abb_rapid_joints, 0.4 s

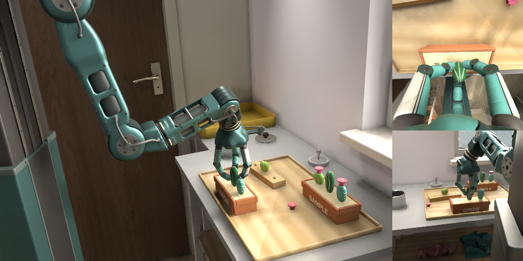R joints -19 6 102 30 -87 125, 406 161 85, 0 -7 -100, -21 -97 6, 17, tips 0 -14 151, 17 10 152, -14 8 151. Torso joints 752. Base. Camera 374 -842 595, -6 94 -34, 100 3 -9
MoveAbsJ [-19.1,6.0,102.2,29.9,-87.0,125.3], vmax, fine, tool0;
g_MoveTo 16.9;
Set_thumb [0.0,-14.5,151.2];
Set_index [16.6,9.6,151.6];
Set_middle [-14.4,8.3,151.2];
Set_torso [752.3];
Set_base [0.0,0.0,0.0];

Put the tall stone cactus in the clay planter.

MoveAbsJ [-19.1,5.9,101.3,29.9,-86.5,125.0], vmax, fine, tool0;
g_MoveTo 20.1;
Set_thumb [0.0,-16.7,151.3];
Set_index [18.3,10.5,151.9];
Set_middle [-16.2,9.3,151.4];
Set_base [-0.1,0.0,0.0];
